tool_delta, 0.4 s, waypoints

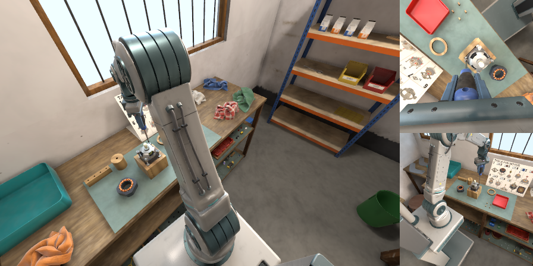R -254 486 523, 0 100 0, 13 0 -99, 31. Base. Camera 781, 0 73 68, 100 0 0

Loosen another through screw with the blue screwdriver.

R500500502500500400469 B500500500
